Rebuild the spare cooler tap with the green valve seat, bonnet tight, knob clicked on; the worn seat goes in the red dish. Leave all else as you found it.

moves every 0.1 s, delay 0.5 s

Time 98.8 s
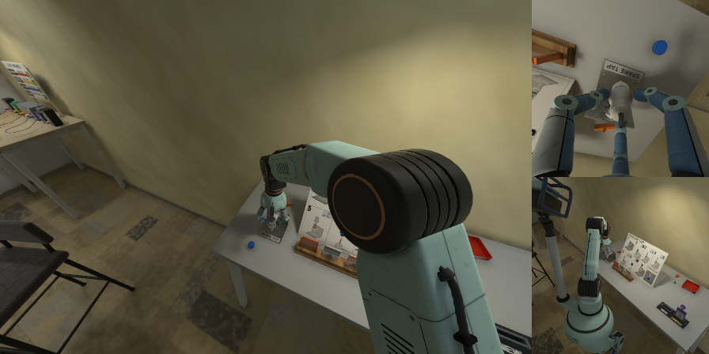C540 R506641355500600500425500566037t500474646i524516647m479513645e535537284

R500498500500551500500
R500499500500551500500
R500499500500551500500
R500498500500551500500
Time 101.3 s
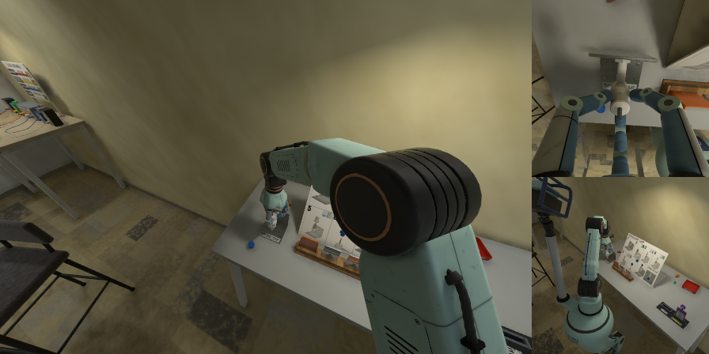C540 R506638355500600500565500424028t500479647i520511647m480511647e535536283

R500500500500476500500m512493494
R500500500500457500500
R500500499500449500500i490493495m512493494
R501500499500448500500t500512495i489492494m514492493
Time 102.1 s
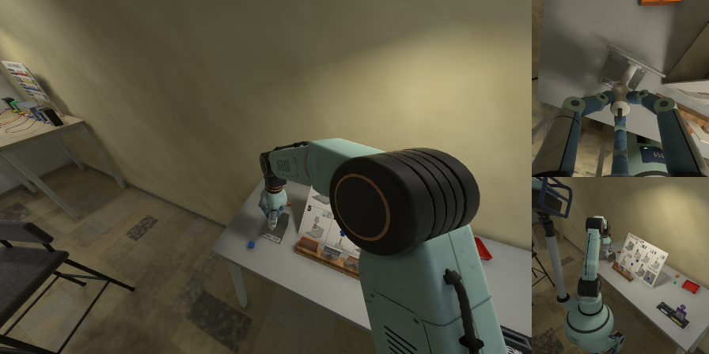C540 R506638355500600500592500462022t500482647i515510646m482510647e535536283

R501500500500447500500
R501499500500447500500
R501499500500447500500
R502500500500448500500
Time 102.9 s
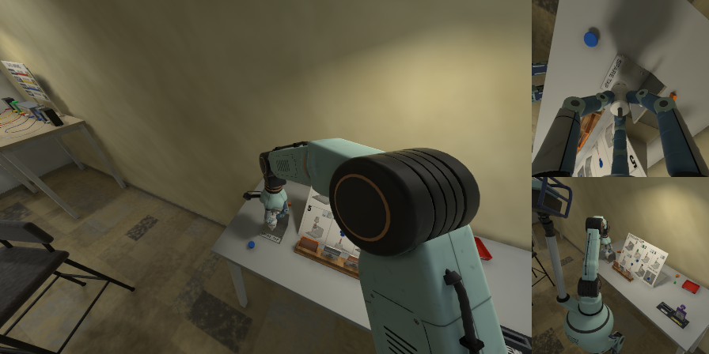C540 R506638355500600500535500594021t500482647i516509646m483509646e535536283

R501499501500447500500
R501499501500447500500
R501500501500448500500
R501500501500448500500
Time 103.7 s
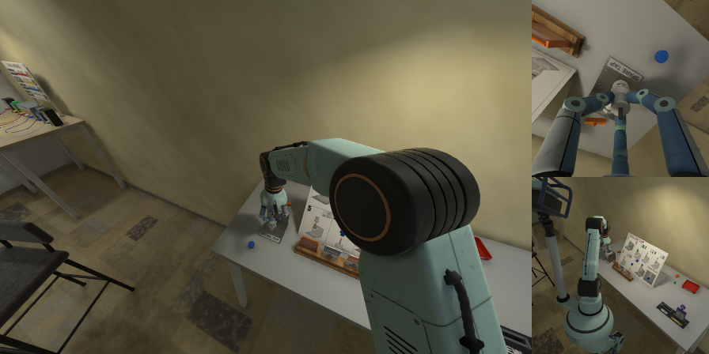C540 R506638355500600500405500531021t500482647i516509646m483510646e535536283

R500500500500448500500
R500500500500447500500
R500499500500447500500
R500500500500451500500
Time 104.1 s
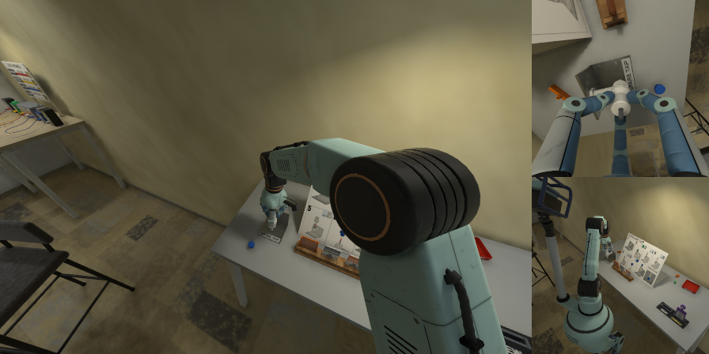C540 R506638355500600500411500454021t500482647i516510646m483510646e535536283

R500500500500470500500
R500500500500489500500
hold
hold
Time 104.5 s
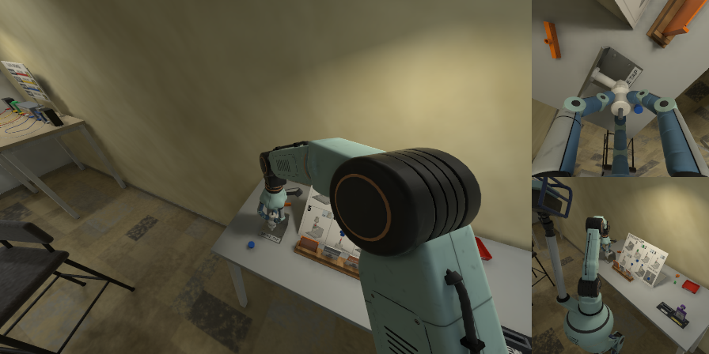C540 R506638355500600500472500404021t500482647i515510646m483510646e535536283

R500500500500501500500t500510496i489492494m512493494
Rt500503498i496497498m504497498
R500500500500502500500t500499500i501501500m499500500
R500500500500504500500t500497500i503502500m497501500
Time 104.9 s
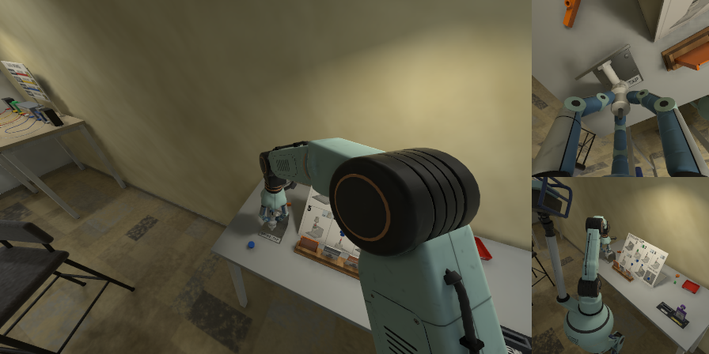C540 R506638355500600500509500400021t500482647i515510646m483510646e535536283

R500500500500511500500t500495500i504503500m496502500
R500500500500521500500t500494500i505502500m496503500
R500500500500534500500t500496500i503501500m498501500
R500500500500545500500m500501500
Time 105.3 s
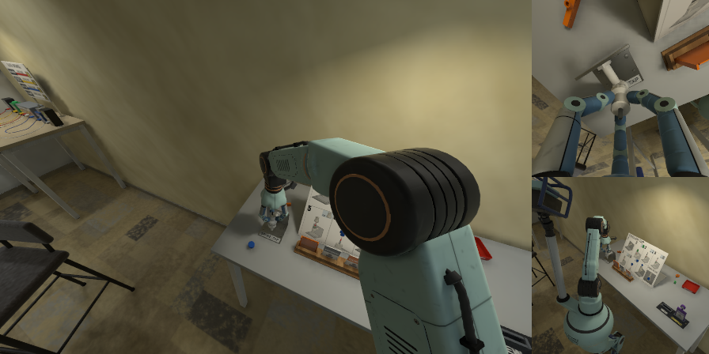C540 R506638355500600500508500400022t500482647i516510646m482510647e535536283

R500500500500550500500m501500500
R500500500500551500500
R500500500500550500500
R500500500500551500500
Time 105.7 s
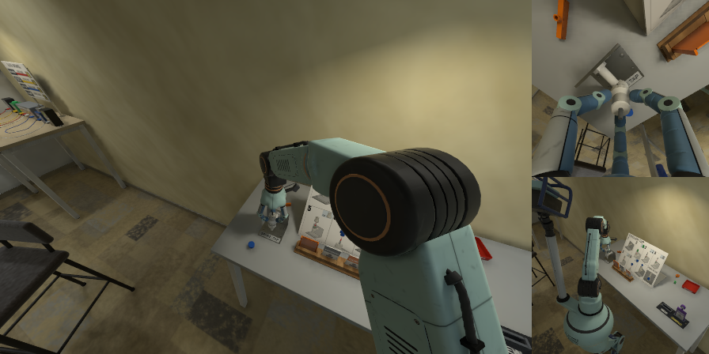C540 R506638355500600500483500401033t500476647i520512647m478512647e535536283

R500500500500552500500
R500500500500551500500
R500500500500551500500
R500500500499551500500
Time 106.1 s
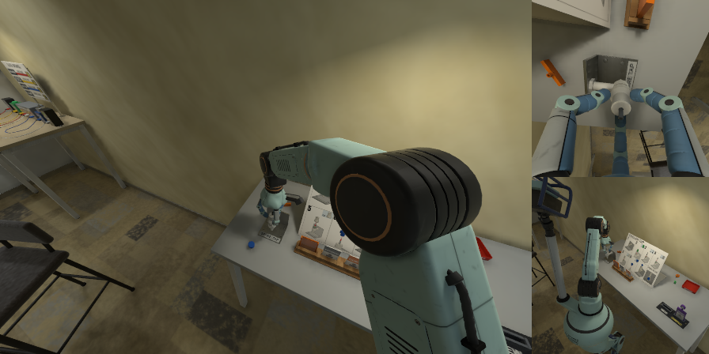C540 R506638355500600500420500440033t500475647i521512647m479513647e535536283

R500500500499551500500
R500500500500551500500
R500500500500551500500
R500500500500551500500
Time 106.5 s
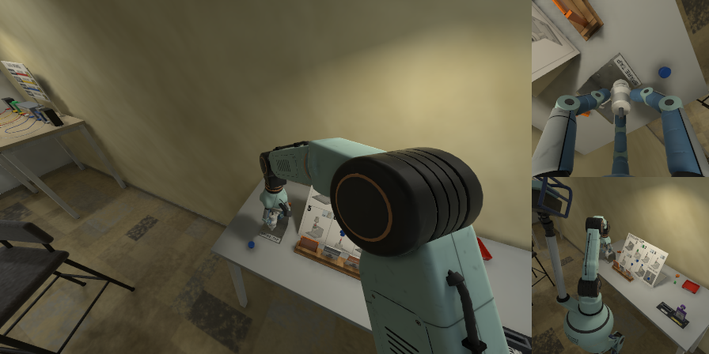C540 R506638355500600500401500514033t500475647i521512647m479513647e535536283

R500500500500551500500
R500500500500551500500
R500500500500551500500
R500500500500551500500
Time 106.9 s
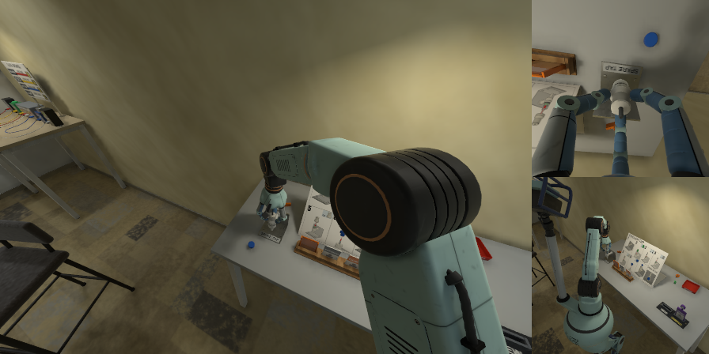C540 R506638355500600500439500580033t500475647i521512647m479513647e535536283

R500500500500551500500
R500500500500551500500
R500500500500551500500
R500500500500551500500
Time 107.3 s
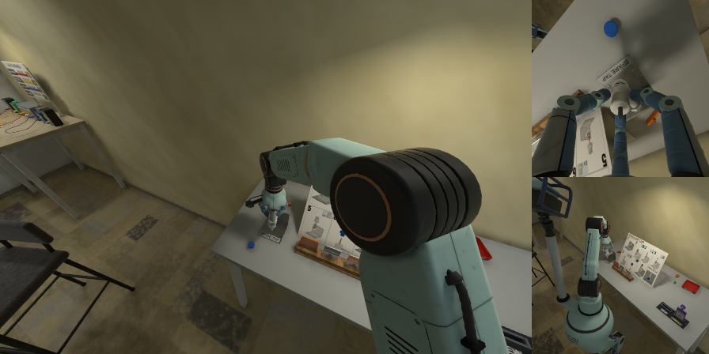C540 R506638355500600500513500599033t500475647i521512647m479513647e535536283

R500500500500551500500
R500500500500551500500
R500500500500551500500
R500500500500551500500
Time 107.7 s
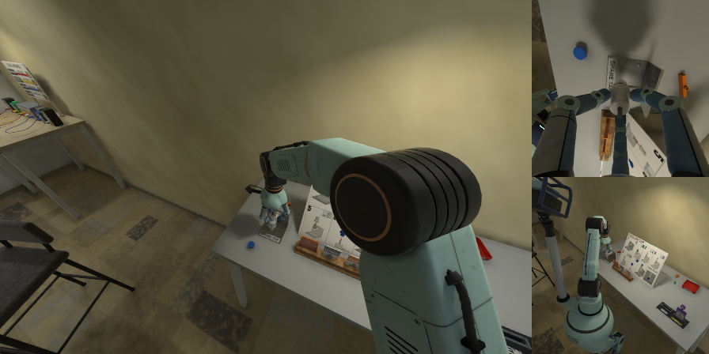C540 R506638355500600500579500561033t500475647i521512647m479513647e535536283

R500500500500551500500
R500500500500548499500
R500500500500530499500
R500500500500510500500
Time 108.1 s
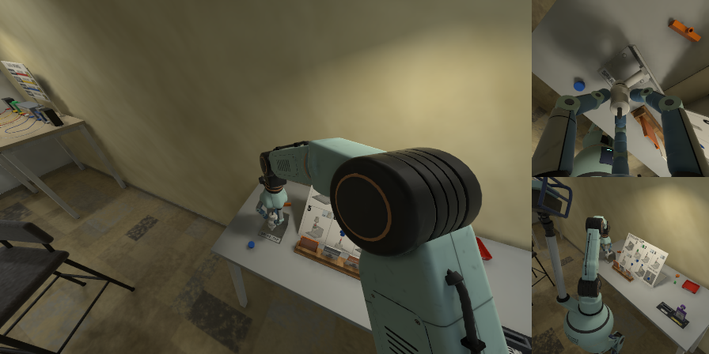C540 R506638355500600500599500488033t500475647i521512647m479513647e535536283

hold
hold
Rt500506500i496497500m504497500
R500500500500499500500
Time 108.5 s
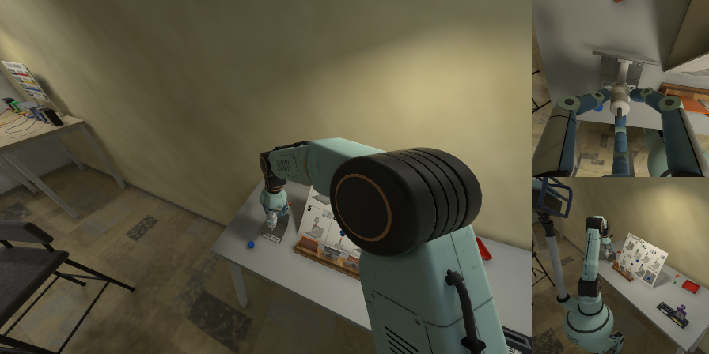C540 R506638355500600500567500425033t500475647i521512647m479513647e535536283

R500500500500498500500t500506500m504497500
Rt500501500i495498500m505497500
R500500500500499500500t500501499i496498500m501500500
R500500500500498500500t500503499i499500500m502499499
R500500500500498500500t500508497i494497497m507496496
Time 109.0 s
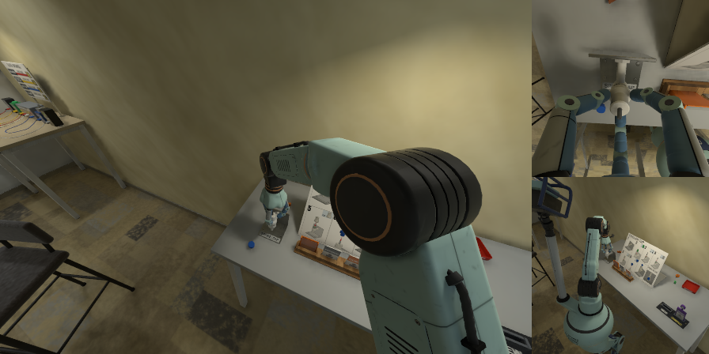C540 R506638355500600500564500423032t500476647i521512647m479512647e535536283

R500500500500494500500t500511496i490494494m513493494
R500500500500476500500
R500500500500458500500
R500499500500449500500t500510496i490493495m513494494
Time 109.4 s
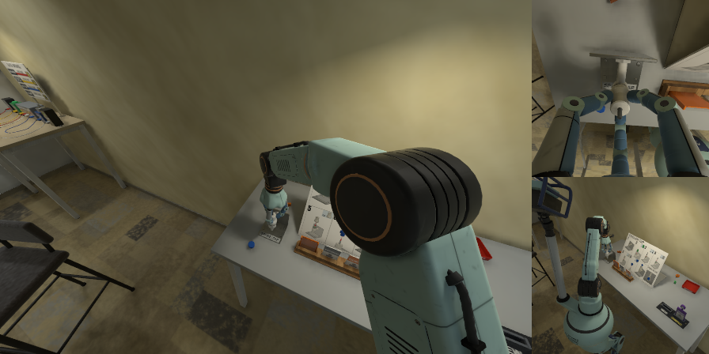C540 R506638355500600500566500424024t500479647i517510647m482510648e535536283

R501499500500447500500t500511495i488492494m514493493
R501499500500447500500t500513494i487492493m516492492
R501499499500447500500i486492492
R501500500500447500500
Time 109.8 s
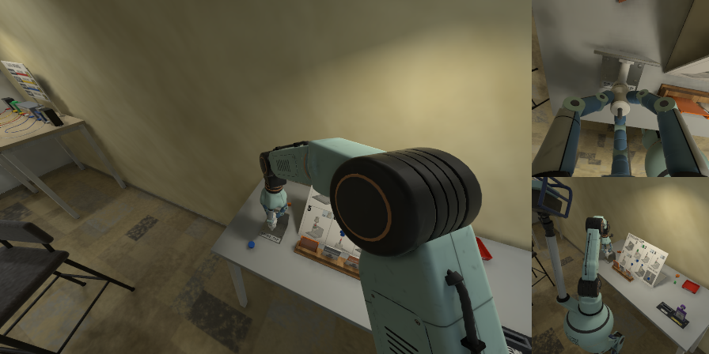C540 R506638355500600500578500437022t500481647i516509646m482509647e535536283

R501500500500447500500
R501499500500447500500
R501499500500448500500
R501499500500447500500
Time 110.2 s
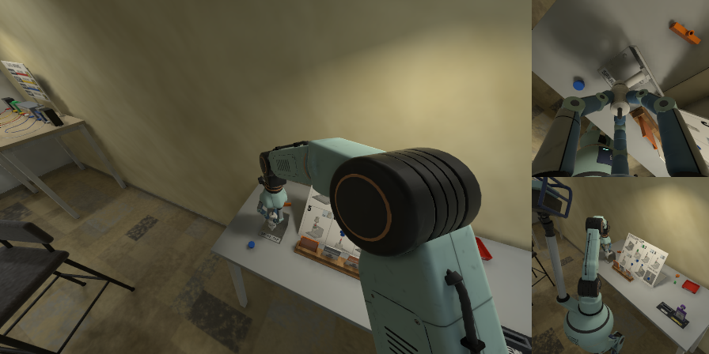C540 R506638355500600500599500510021t500481647i516509646m483509647e535536283

R501499500500447500500
R501499500500447500500
R501499500500448500500
R501499501500448500500
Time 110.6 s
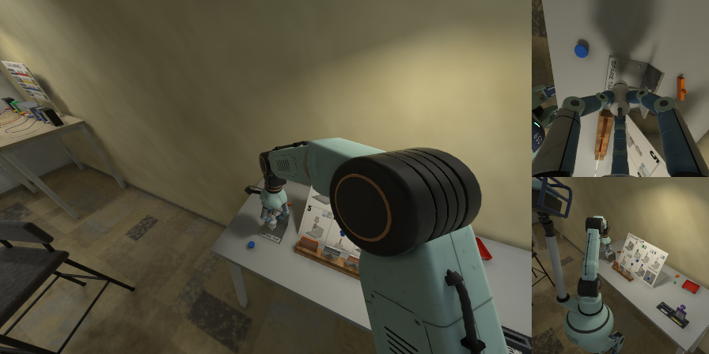C540 R506638355500600500561500579021t500481647i516509646m483509647e535536283

R501499501500448500500
R501499501500447500500
R501499501500447500500
R501499501500447500500
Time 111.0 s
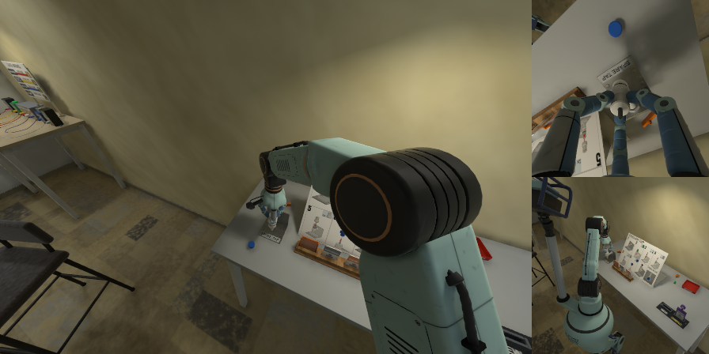C540 R506638355500600500485500599021t500482647i516509646m483509647e535536283

R501499501500448500500
R501499501500448500500
R500499501500447500500
R500499501500447500500
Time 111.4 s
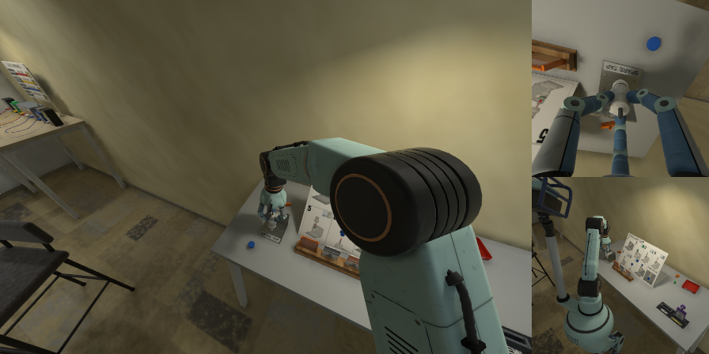C540 R506638355500600500419500558021t500482647i516509646m483509647e535536283

R500499500500448501500
R500499500500447501500i485490492
R500499500501448500500
R500499500501447500500
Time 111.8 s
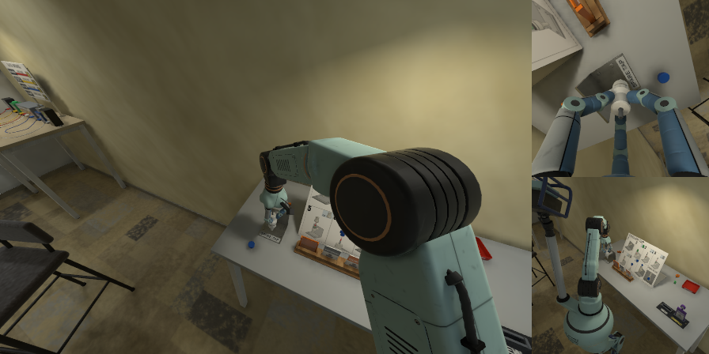C540 R506638355500600500402500482021t500482647i516509646m484510647e535536283

R500499500500451500500
R500500500500469500500
hold
Rt500510496i487492493m514493493
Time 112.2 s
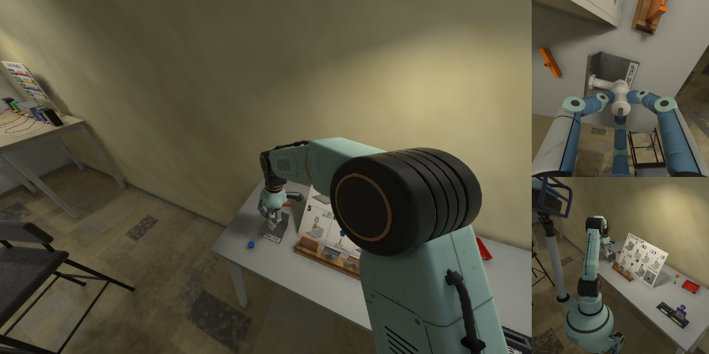C540 R506638355500600500445500417021t500482647i516509646m483510647e535536283

Rt500508497i490494495m511494495
Rt500506497i492495496m509496496
Rt500502499i497498499m503498499
R500500500500501500500t500499500i501500500m499500500
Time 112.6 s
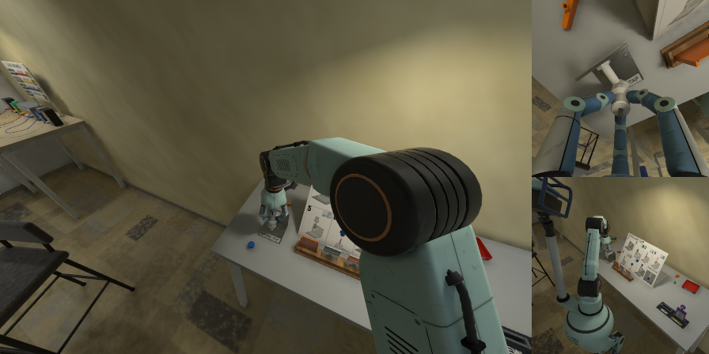C540 R506638355500600500508500400021t500482647i516509646m483510647e535536283

R500500500500502500500t500497500i503502500m498501500
R500500500500504500500t500496500i504502500m496503500
R500500500500511500500
R500500500500520500500t500497500m498501500
R500500500500533500500i501501500
R500500500500545500500
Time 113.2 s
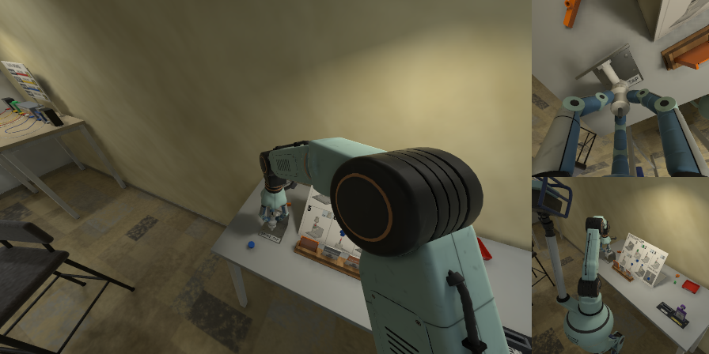C540 R506638355500600500508500400023t500481647i517509647m482510647e535535283

R500500500500550500500
R500500500500552500500
R500500500499551500500
R500500500499551500500
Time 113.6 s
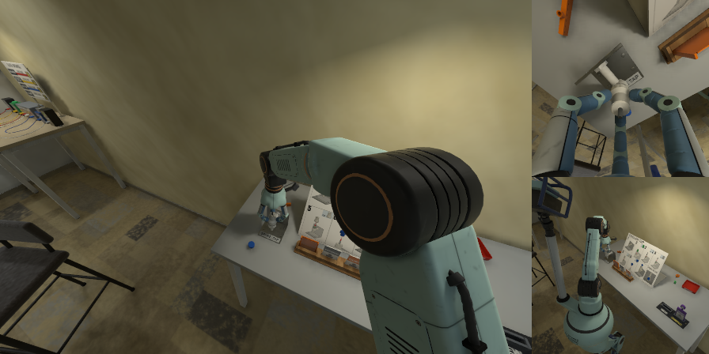C540 R506638355500600500490500400032t500477647i520511647m479513647e535535283

R500500500500551500500
R500500500500551500500
R500500500500551500500
R500500500500551500500
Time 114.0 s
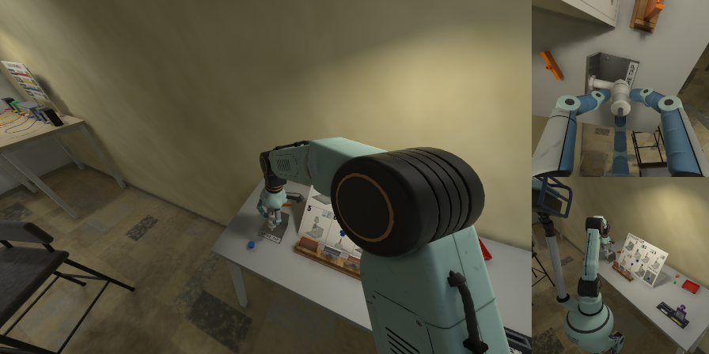C540 R506638355500600501426500432033t500476647i521512647m479512647e535535283

R500500500500551500500
R500500500499551500500
R500500500499551500500
R500500501500552500500
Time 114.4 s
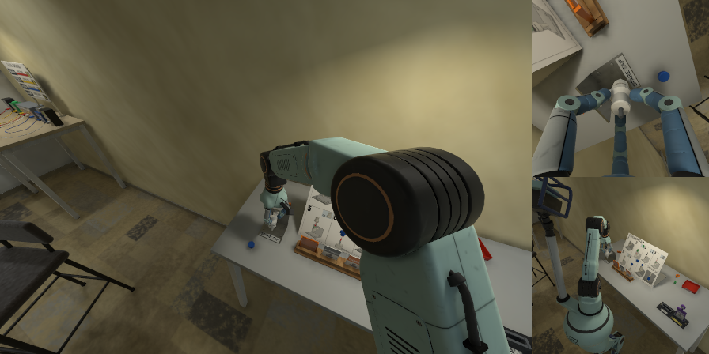C540 R506638355500600500400500504033t500476647i521512647m479512647e535535283

R500500500500552500500
R500500500500551500500
R500500500500551500500
R500500500500551500500
